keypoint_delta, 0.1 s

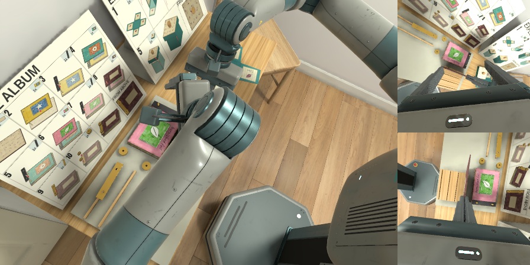R 79 608 352, -14 95 -28, -89 0 45, 2. L 9 498 265, -24 86 46, -12 -50 86, 128. Base. Camera 732, 12 90 42, 99 -13 0

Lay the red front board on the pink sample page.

R501499500495500502503500498 L500500500 B500500500
